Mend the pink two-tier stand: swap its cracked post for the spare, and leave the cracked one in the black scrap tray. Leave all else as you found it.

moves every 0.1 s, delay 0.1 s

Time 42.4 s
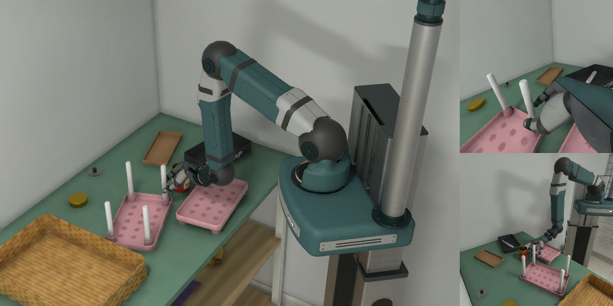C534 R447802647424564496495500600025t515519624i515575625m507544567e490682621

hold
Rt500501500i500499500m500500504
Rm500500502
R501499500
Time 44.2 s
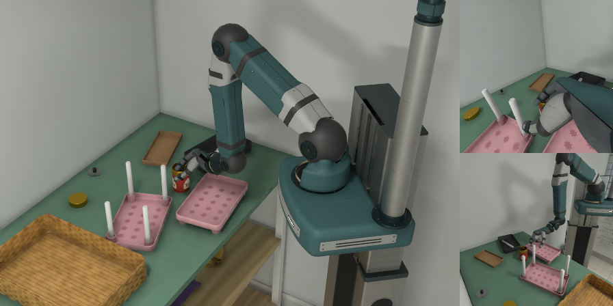C534 R457790647424565500500500600025t515519624i515575626m506543574e497670621

Rt500481501i501519501m499510532
Rt501476500i502526499m497538547
Rt500476498i504521498m497559539
Ri503513497m499553519
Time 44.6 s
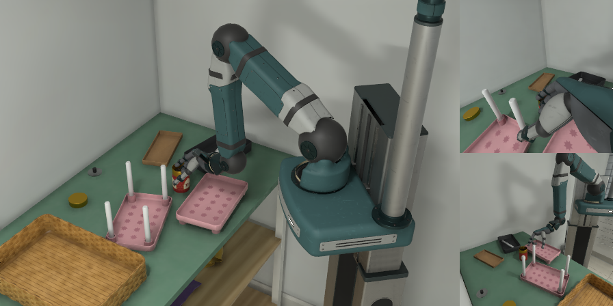C534 R457790647424565500500500600077t515496625i517600626m504575622e497670621

Rt500492498i504505499
Rm501511499
Ri502501500
hold
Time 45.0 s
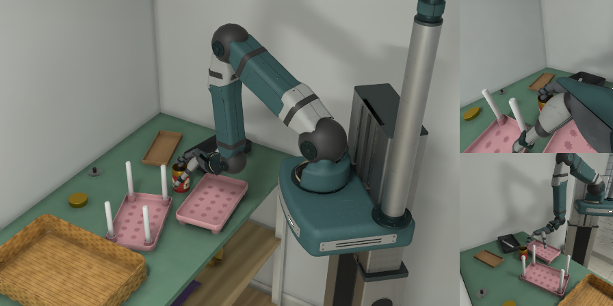C534 R457790647424565500500500600096t515488623i521605624m504606625e497670621

R505495500495503501500t500511501i500486501m500488500
R512487500486509501500i500488501m500488500
R522481499477515501500t500514501i500487500m500488500
R530480497471521500500t500512500i500490500m500488500
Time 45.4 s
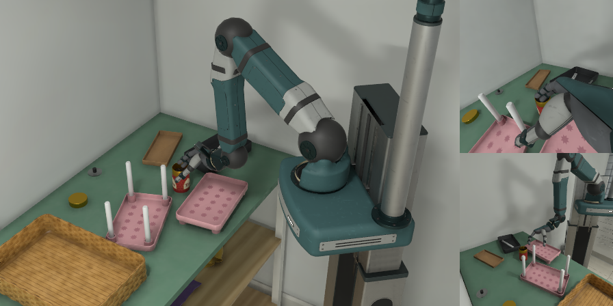C534 R463784647422563497516523596077t515501624i521591625m504593625e502661618

R536484493468525500500t500512500i500488500m500488500
R538489489468528499500t500512500i500488500m500488500
R539497487469530498500t500512500i500489500m500488500
R539504486470531497500t500511500i500488500m500488500
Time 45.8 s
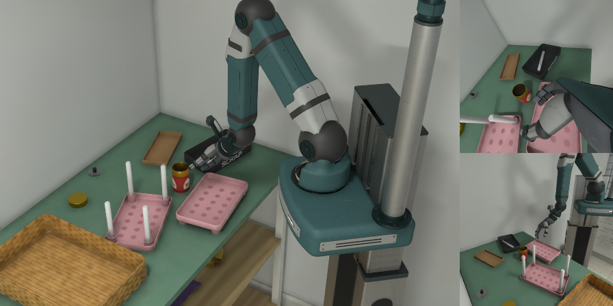C534 R477781643422563500545557569051t515513625i521578625m504580626e513646611

R539513486472533495500t500509500i500488500m500488500
R537521487474534494500t500509500i500495500m500490500
R533529490476535494500t500509500i500494500m500494500
R530535493478536493500t500503500m500496500
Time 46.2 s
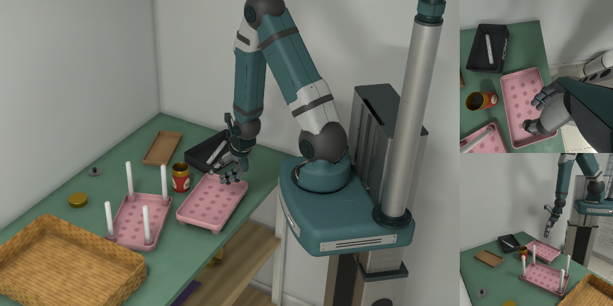C534 R491789638429569512570569515028t515525625i521568626m504567626e516646613

R525536496482532492500t500504500i500497500
R519532498486526493500t500503499i500497499m500498499
R513523499491518495500t500502500i500500499m500500499
R507512500496509497500i500501500
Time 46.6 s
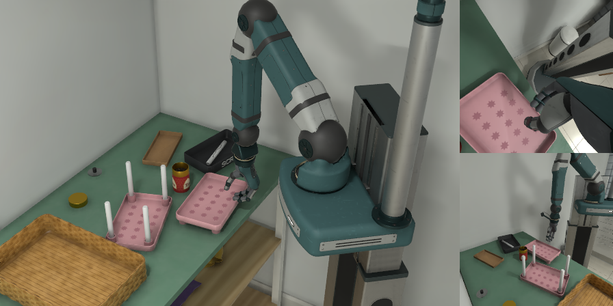C534 R501803637444579522574561471021t515528624i521564625m504565625e513655621

R502504500498503499500i500501500m500501500
Ri500500501m500500501
hold
R500500500
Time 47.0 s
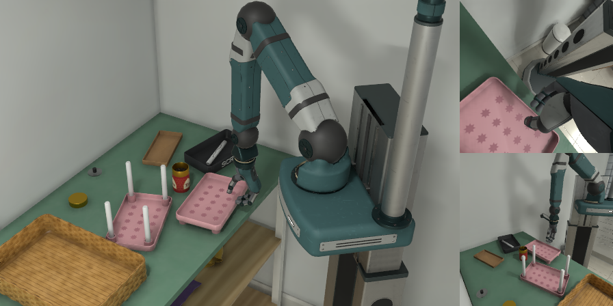C534 R501803637444580522574560470022t515528625i521565626m504565626e512656622

hold
R500506500
R500516500
R500521500
R501520500
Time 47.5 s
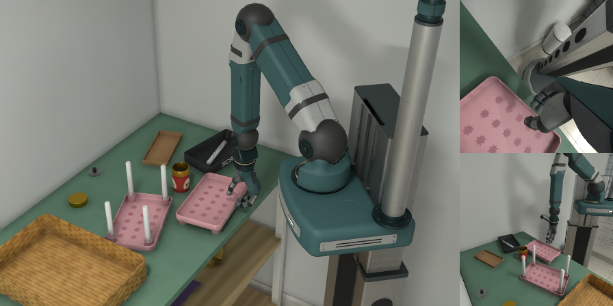C534 R501808637444580522574560470022t515528625i521565626m504565626e510661625

R501515500
R500511499
R500508500
R500506500
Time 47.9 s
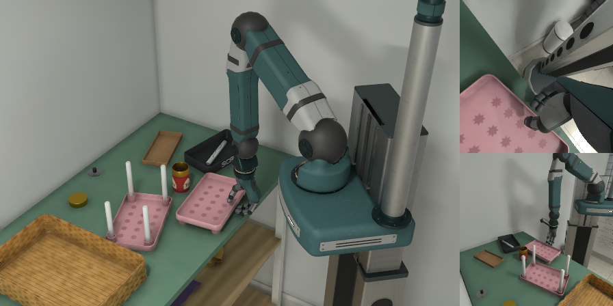C534 R501813637444580522574560470022t515528625i521565626m504565626e509666628

hold
hold
hold
Rt500506500i500494500m500494500
hold
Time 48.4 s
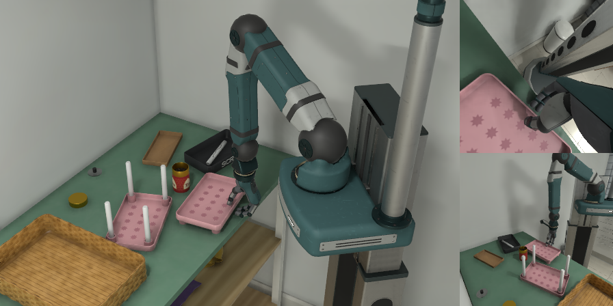C534 R501815637444580522574560470020t515529625i521564626m504564626e508667628

Ri500493500m500494500
Rt500505500i500493500m500494500
Rt500505500i500493500m500494500
Rt500503500i500499499m500494499
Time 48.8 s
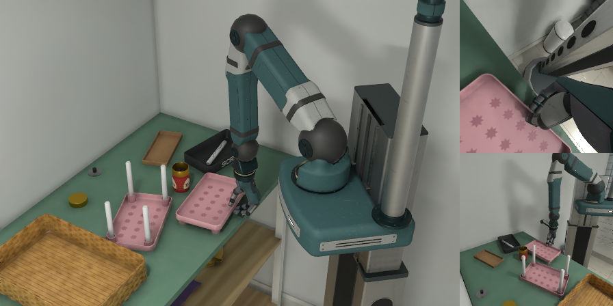C534 R501815637444580522574560470007t515534625i521557627m504556626e508667628

Rt500504499i500495498m500499499
Rt501509497i499493497m500499498
Rt501513495i499491497m500497498
hold
hold
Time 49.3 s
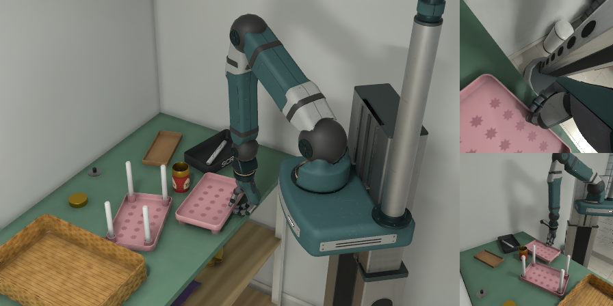C534 R501815637444580522574560470004t515536624i521555626m504556625e508667628

hold
R500496500i500491497
R500492500
R500490500
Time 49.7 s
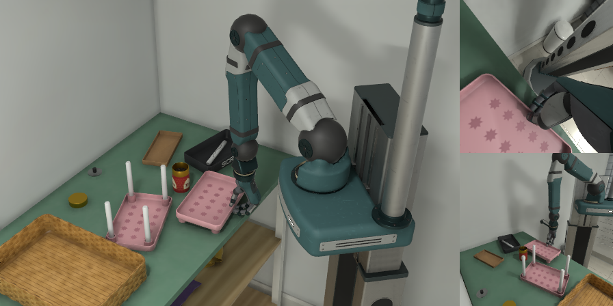C534 R501814637444580522574560470004t515537624i521555626m504556625e509666628

R500489500
R500487500
R500485500
R501487499
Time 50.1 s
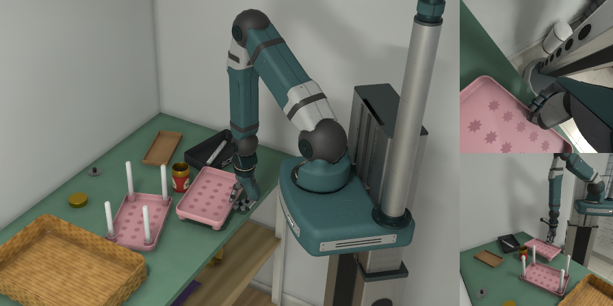C534 R501809637444580522574560470003t515537624i522555626m504556625e511661625

R500489500
R500492500
R500495500
Rt501509497m500496498
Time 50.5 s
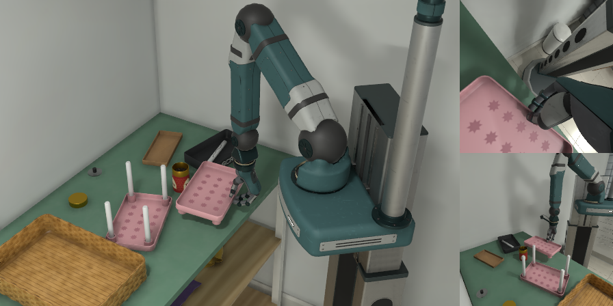C534 R501805637444580522574560470003t515537624i522555626m504556625e512658623

hold
R500499500501500501500
hold
hold
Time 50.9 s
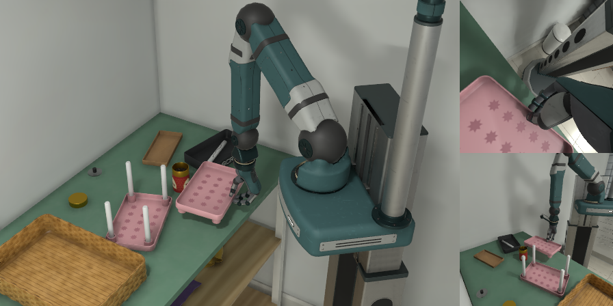C534 R501805637444580522574560470003t516537624i522555626m504555625e512658623

R494490496502499502500
R488480493504498504500
R481472489506498505500
R476467487506497506500
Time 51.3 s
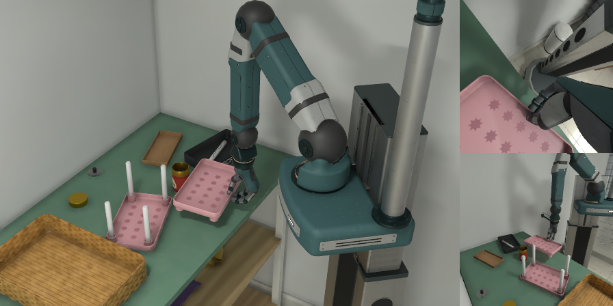C534 R498799635442577524573563474004t516537624i522554626m504555625e512651617

R472466486505496506500
R469467486504496505500
R466469486502496504500
R463471487501495502500
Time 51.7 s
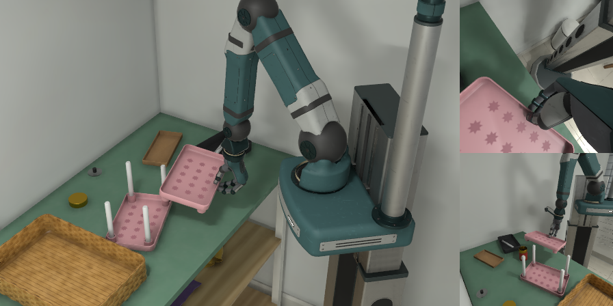C534 R484784629435571526569570482003t516537624i522554626m504555625e513641602

R459474488499495500500
R456477489497495498500
R454481490496496495500
R453484492495496494500
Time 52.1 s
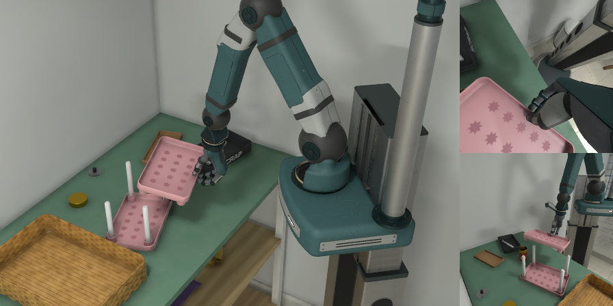C534 R469775625435573520572568484003t516537624i522554626m504555625e512638593

R453486493495496493500
R456488493495497493500
R468496495497498494500
R480504497498499497500
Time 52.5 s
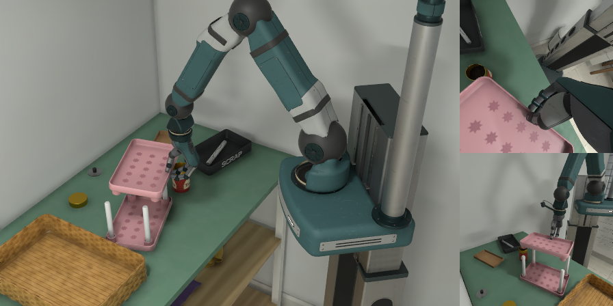C534 R450770622443582511580558483003t516537624i522554626m504555625e504642592

R490506499499499499500
R496503500
R500501500
R500500500
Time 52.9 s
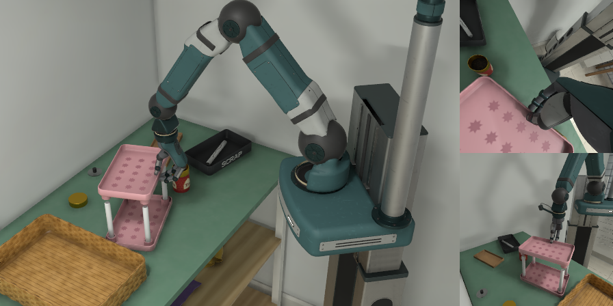C534 R447772621445583510581556483003t516537624i522554626m504555625e502644592

hold
hold
R501501500
R501504500500501501500
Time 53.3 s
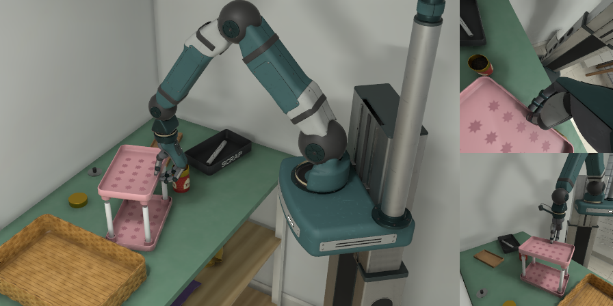C534 R447773621445583510581556483003t516537624i522554626m504555625e501644592

R500507500
R500508500500501501500
R500507500
R501507500
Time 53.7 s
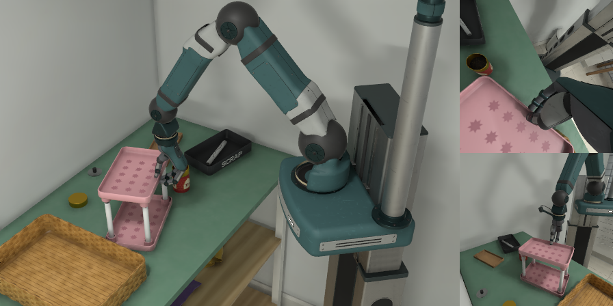C534 R447776621445583511581556482003t516537624i522554626m504555625e500646593

R501507500
R500508500
R500507500
R500505500
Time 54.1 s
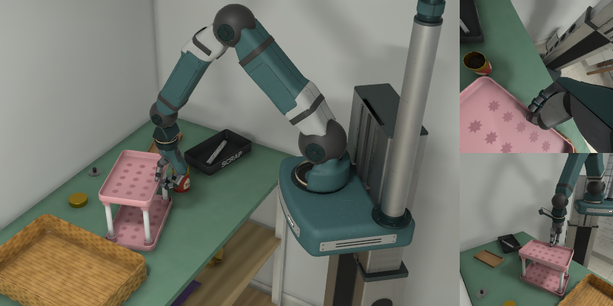C534 R447779621445583511581556482003t515536624i522554626m504555625e498648594

hold
hold
hold
R500501500t500505499i499496499m501498499
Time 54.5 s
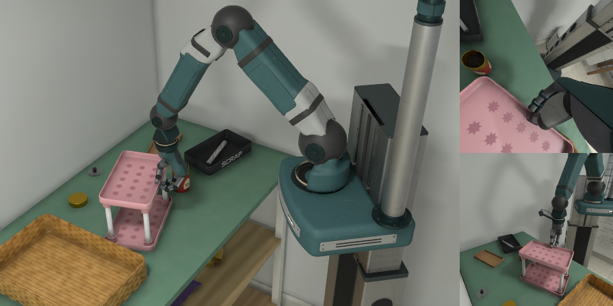C534 R447780621444582511581557482003t515537624i522554625m504555625e498648594

Rt499500500i500499500m500499500
R500500500500500500500t500498500i500502500m500502500
Rt500497500i500505500m499505500
Rt501491500i500514500m500509500
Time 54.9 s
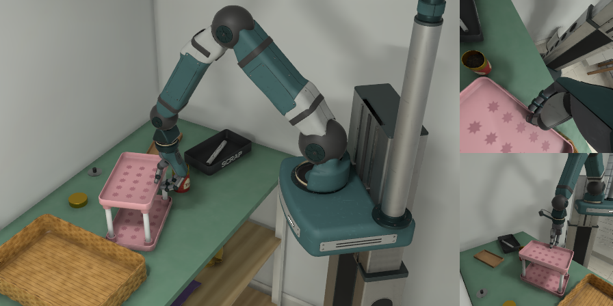C534 R447780621444582511581557482007t515533624i522555626m504556625e498648594

Rt500476499i501524499m500520500
Rt500476500i500524500m500524501
Rt500483500i499519500
Rm500511500
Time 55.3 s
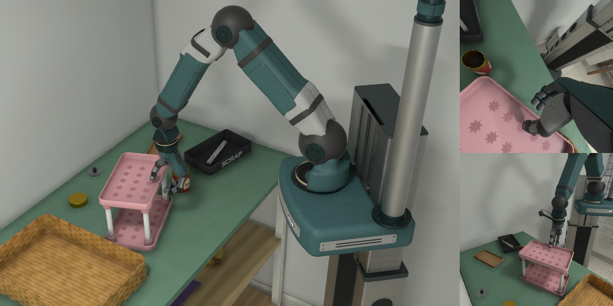C534 R447780621444582511581557482056t515510624i522582626m503581626e497648594

hold
Ri500501500
hold
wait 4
R500496500
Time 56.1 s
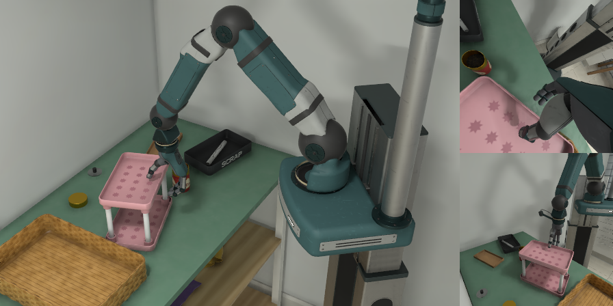C534 R447780621444582511581557482062t515508624i521586626m504585625e497648594

R500487500
R502477499
R505469498
R512466494
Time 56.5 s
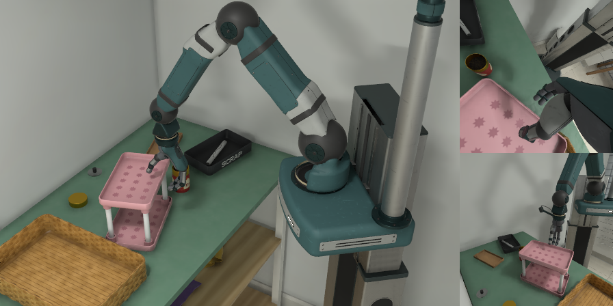C534 R448770621444582511580557483062t515508624i521586626m504585625e503643592

R524468487
R535472482
R539476480
R535481481
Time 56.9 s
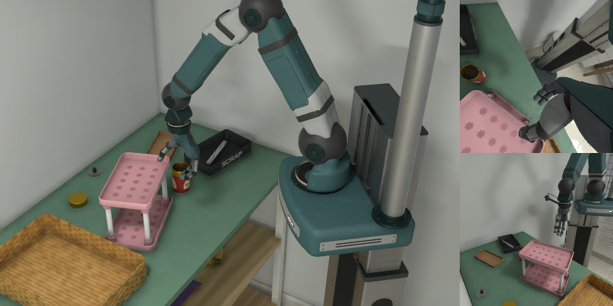C534 R461759615444582511580557483062t515508624i521586626m504585625e517632584

R527487485
R518491491
R510495496
R504498498
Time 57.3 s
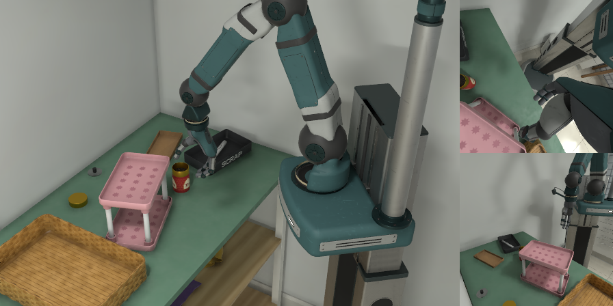C534 R469755610444582511580557483062t515508624i521586626m504585625e526628580

hold
hold
hold
hold
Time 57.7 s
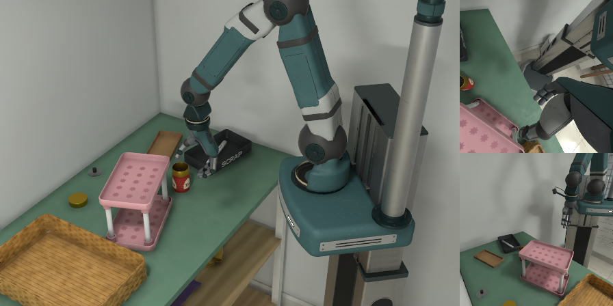C534 R469755610444582511581557482062t515508624i521586626m504585625e526628580

hold
hold
hold
hold
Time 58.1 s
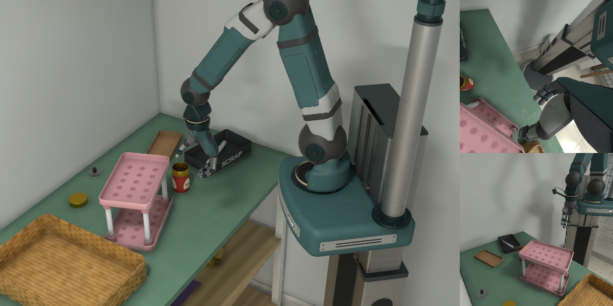C534 R469755610444582511581557482062t515508624i521586626m504585625e526628580

hold
hold
hold
hold
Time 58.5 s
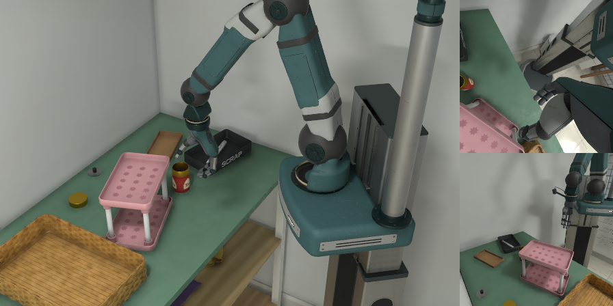C534 R469755610444582511581557482062t515508624i521586626m504585625e526628580

done
